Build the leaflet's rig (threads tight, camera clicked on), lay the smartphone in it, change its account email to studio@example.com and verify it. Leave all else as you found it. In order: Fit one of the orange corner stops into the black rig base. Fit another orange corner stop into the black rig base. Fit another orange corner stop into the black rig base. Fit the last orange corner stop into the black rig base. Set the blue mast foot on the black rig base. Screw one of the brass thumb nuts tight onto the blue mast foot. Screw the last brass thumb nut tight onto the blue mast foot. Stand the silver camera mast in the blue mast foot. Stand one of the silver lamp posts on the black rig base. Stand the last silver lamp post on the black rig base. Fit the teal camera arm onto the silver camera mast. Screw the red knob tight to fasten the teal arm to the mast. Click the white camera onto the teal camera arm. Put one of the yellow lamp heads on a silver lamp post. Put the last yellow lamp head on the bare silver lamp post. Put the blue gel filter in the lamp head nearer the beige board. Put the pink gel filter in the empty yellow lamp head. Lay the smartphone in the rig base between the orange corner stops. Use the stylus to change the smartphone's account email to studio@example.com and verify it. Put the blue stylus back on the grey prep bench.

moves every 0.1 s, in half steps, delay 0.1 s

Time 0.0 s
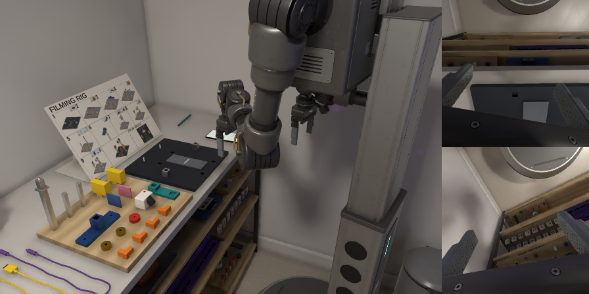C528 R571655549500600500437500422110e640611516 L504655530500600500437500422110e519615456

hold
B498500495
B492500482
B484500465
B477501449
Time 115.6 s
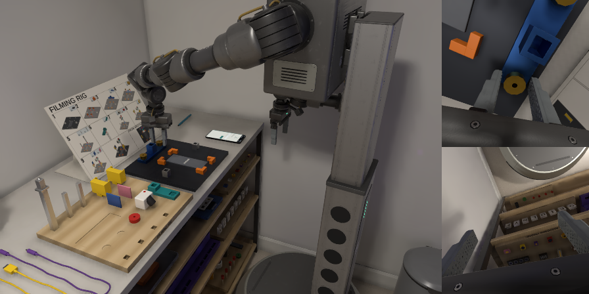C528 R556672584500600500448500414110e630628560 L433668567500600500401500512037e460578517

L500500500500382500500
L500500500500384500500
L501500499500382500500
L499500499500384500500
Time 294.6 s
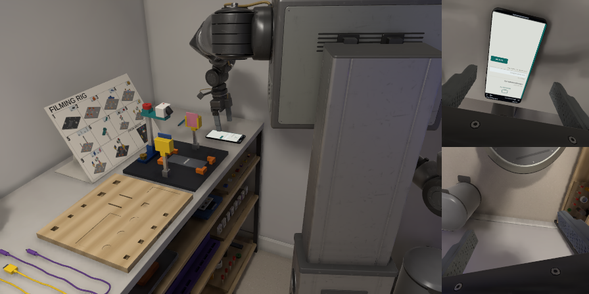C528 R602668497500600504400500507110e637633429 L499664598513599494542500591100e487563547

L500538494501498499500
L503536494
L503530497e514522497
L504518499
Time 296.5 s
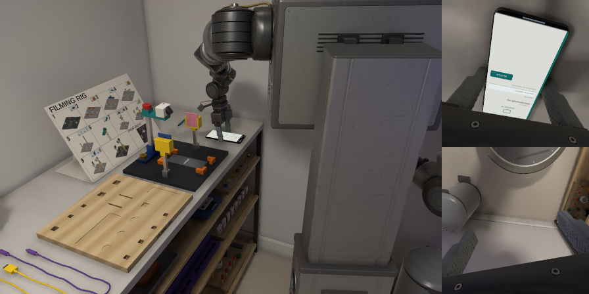C528 R602668497500600504400500507110e637633429 L499675596513599495540500592075e490572545

L500458497500502500500
L497452491500512500500
L495462477499526499500
L492474460499546499500
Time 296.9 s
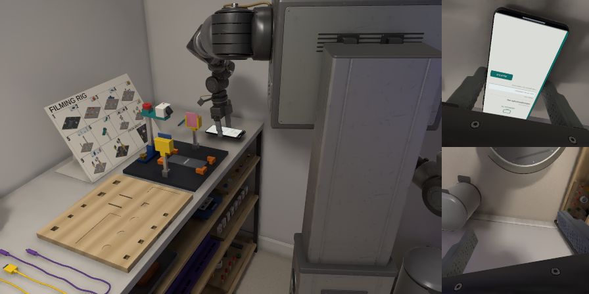C528 R602668497500600504400500507110e637633429 L499668594512599494546500589075e484565546

L493484446499564499500e456472495
L500482436497578497500e459476492
L506472434497584497500e465466495
L508466431499586499500e468464498
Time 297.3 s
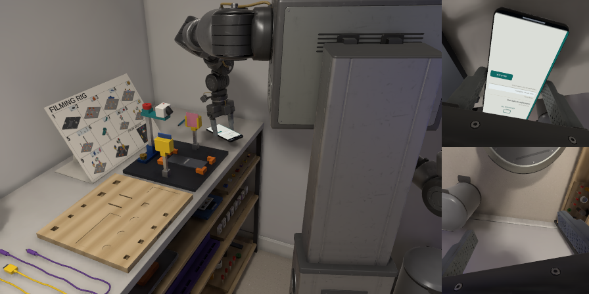C528 R602668497500600503400500507110e637633429 L498664583509599488583499556075e475558545

L507466429497588500500e475464497
L503468428497588500500e475468494
L497470428497588500500e477472497
L490478426496586501500e479472493
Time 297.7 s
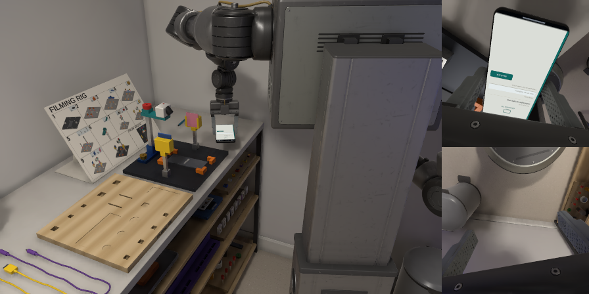C528 R602668497500600504400500507110e637633429 L499657568499599484600500494075e469550544

L483482422496586501500e475484491
L476486420496586501500e465498484
L469492419496588501500e462506481
L459496426496588501500e459506478
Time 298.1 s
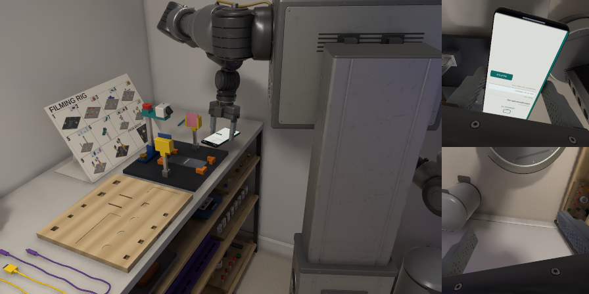C528 R602668497500600504400500507110e637633429 L495654551488598486576500435075e462547541

L452500435499588501500e455508474
L444506451499586501500e451508469
L437510463499586501500e448508464
L430514476500584503500e437520449
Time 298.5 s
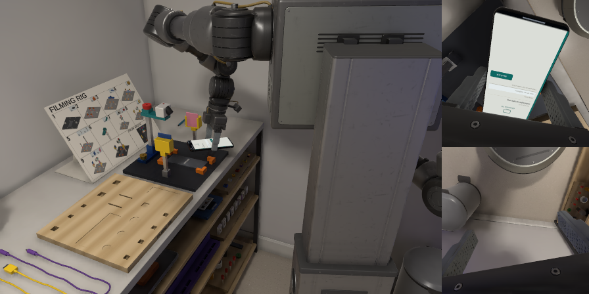C528 R602668497500600504400500507110e637633429 L484655539480598496521500402075e453548536

L427518484500582503500e422526433
L429520493500570503500e425526428
L435524499500554503500e440516438
L448526506500530503500
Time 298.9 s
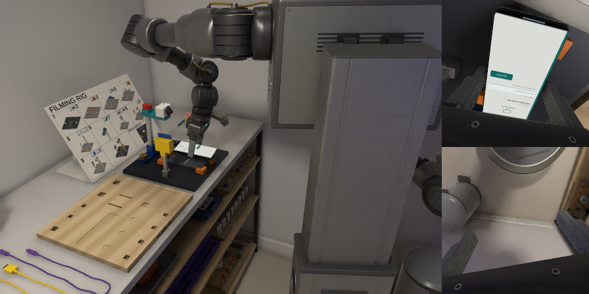C528 R602668497500600504400500507110e637633429 L469659536479597507466500406075e438553523

L464526512500512500500
L481516510
L493504504
hold
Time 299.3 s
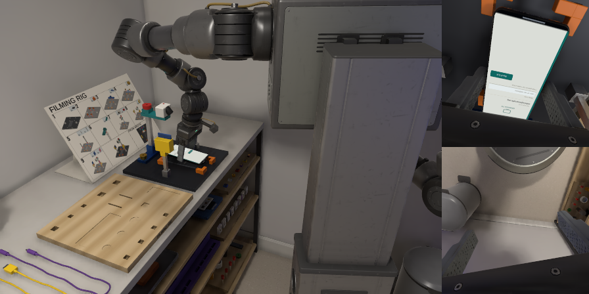C528 R602668497500600504400500507110e637633429 L462664538480597509458500409075e432555516

hold
hold
hold
L503498500
L504498499
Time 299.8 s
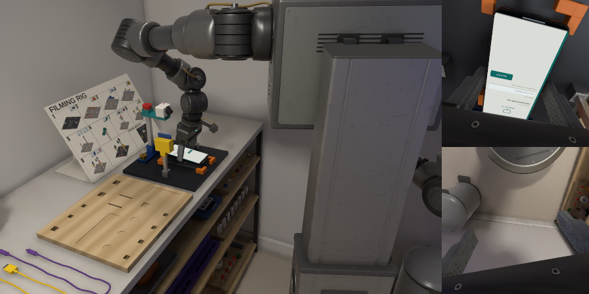C528 R602668497500600504400500507110e637633429 L462664538480597509458500409075e432555516

hold
hold
hold
L499500501
L494502503
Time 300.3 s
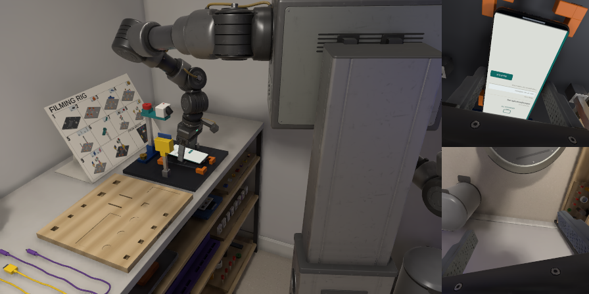C528 R602668497500600504400500507110e637633429 L462664538480597509458500409075e432555517

L491502505
L491502505
L491502505
L494504503
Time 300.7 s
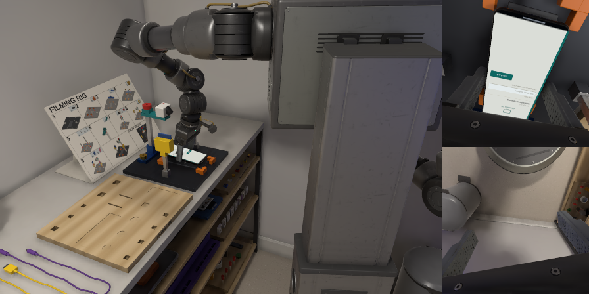C528 R602668497500600504400500507110e637633429 L460665539480598509458500409075e432555516

L499508501
L501508499
L504508499
L506506497503500500500
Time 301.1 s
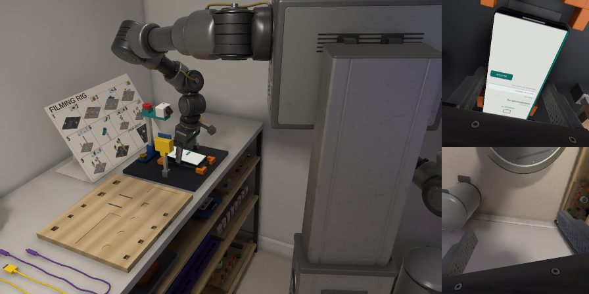C528 R602668497500600504400500507110e637633429 L460667539480597509458500409075e432556516

L509502495504500499500
L510500493506502497500
L511498495506502497500
L511500497504502496500
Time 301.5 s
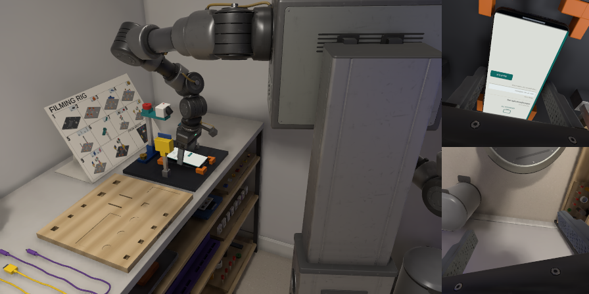C528 R602668497500600504400500507110e637633429 L462668538481597512457503410075e432557515

L511502497504502493500
L509502497502502493500
L503502497499500493500
L500502497
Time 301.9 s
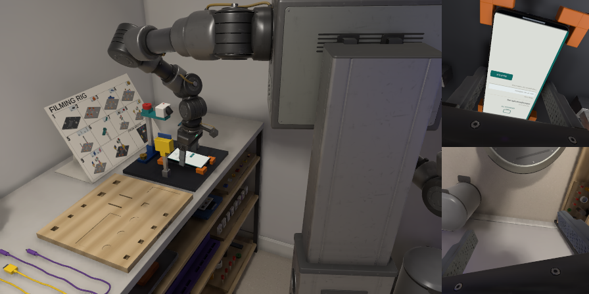C528 R602668497500600504400500507110e637633429 L464668538486598514456507410075e430557513

L500500497500496497500
L500500497496496499500
L500502500492498500500
L500504503490500501500
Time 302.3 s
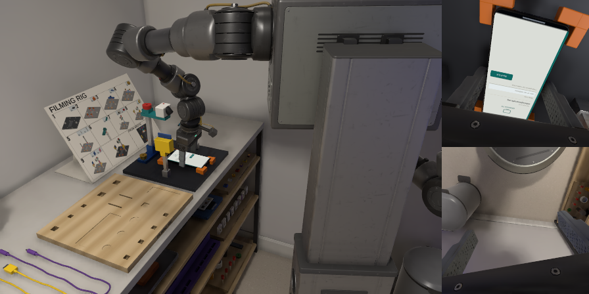C528 R602668497500600504400500507110e637633429 L463669537487599512458505409075e429557512

L500508503490502501500
L500506500493502498500
hold
hold
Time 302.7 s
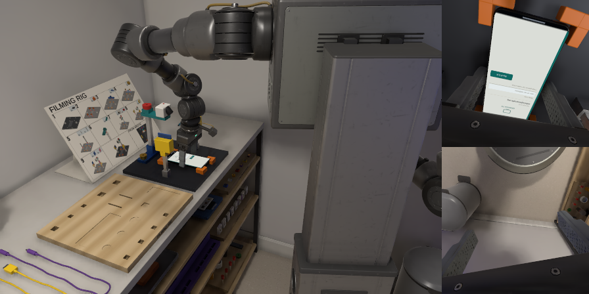C528 R602668497500600504400500507110e637633429 L463670538488599506458500409075e432558515

L500502500500500500515
hold
hold
hold
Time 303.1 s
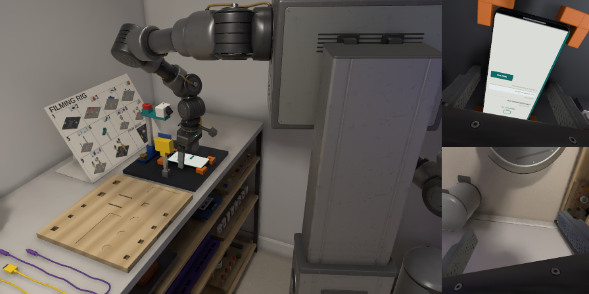C528 R602668497500600504400500507110e637633429 L463670538487599506458500409090e432558515

L500498497
L509486495
L524468491
L538454491
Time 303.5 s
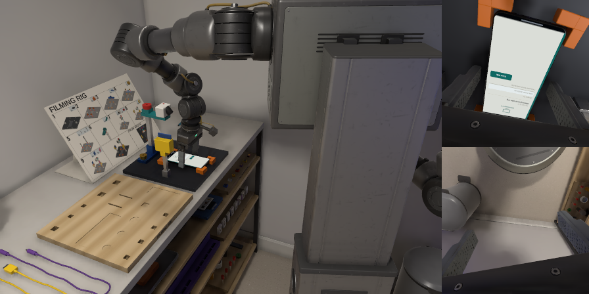C528 R602668497500600504400500507110e637633429 L464668537488599506458500409090e431558515

L547452494
L555450511e532474542
L560448534
L560444562
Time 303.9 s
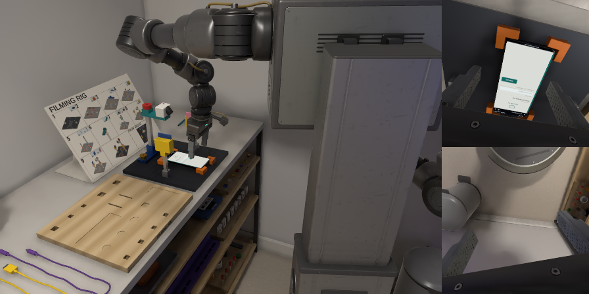C528 R602668497500600504400500507110e637633429 L475658538488599506458501409090e435553520

L553440585
L548446599
L547460607
L547486610
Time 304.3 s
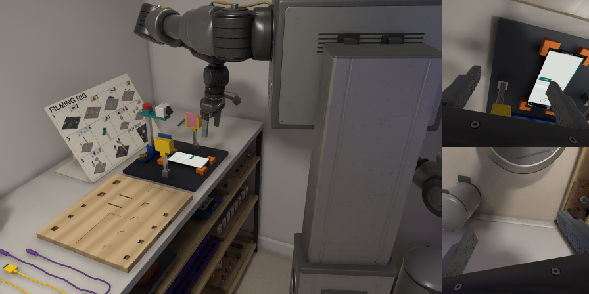C528 R602668497500600504400500507110e637633429 L486646556487599506458500409090e446546531

L546510614
L540532608
L535546603
L524546580
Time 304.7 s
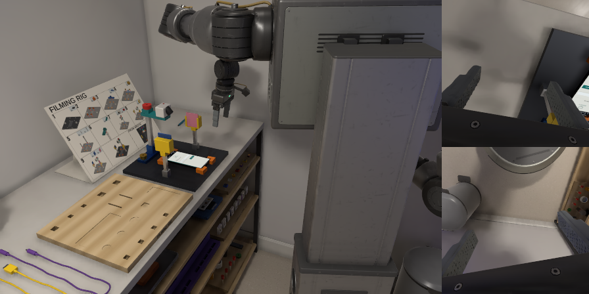C528 R602668497500600504400500507110e637633429 L496649579488599505458499409090e463547541

L514538555
L505524528
hold
L497504500
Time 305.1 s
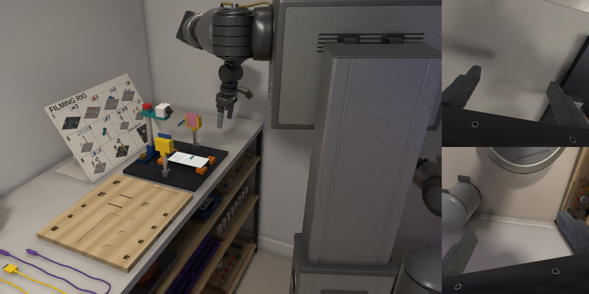C528 R602668497500600504400500507110e637633429 L499656590488599505458500409090e476554546

hold
hold
B505500502
B516500506
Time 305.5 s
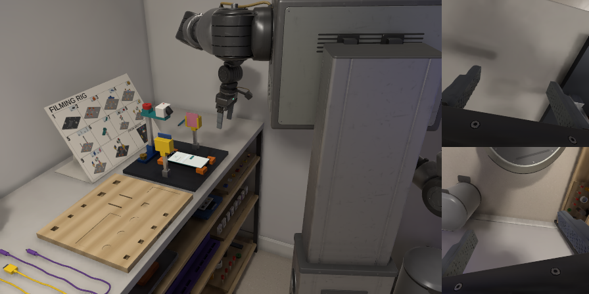C528 R602668497500600504400500507110e637633429 L498656590488599506458500409090e476554546

B529500511
B542500514
B551501518
B557501522
